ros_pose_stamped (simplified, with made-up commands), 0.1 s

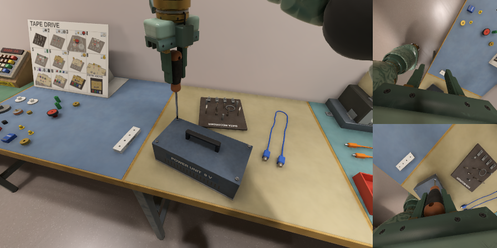R 578 28 1072, 1 1 -100, 69 -72 0, 32. L 439 361 1123, -1 -1 -100, 100 0 -1, 50. Base. Head 0 43. Camera 204 0 1253, 73 0 -68, 0 -100 0
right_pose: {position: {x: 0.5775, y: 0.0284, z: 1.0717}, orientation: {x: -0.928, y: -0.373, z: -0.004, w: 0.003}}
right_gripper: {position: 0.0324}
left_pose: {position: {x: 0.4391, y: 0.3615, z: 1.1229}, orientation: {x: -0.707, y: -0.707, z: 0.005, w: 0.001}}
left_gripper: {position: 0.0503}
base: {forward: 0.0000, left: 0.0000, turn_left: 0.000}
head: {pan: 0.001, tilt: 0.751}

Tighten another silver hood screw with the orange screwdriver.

right_pose: {position: {x: 0.5781, y: 0.0275, z: 1.0691}, orientation: {x: -0.991, y: -0.135, z: -0.006, w: 0.004}}
right_gripper: {position: 0.0000}
left_pose: {position: {x: 0.4393, y: 0.3614, z: 1.1229}, orientation: {x: -0.707, y: -0.707, z: 0.005, w: 0.001}}
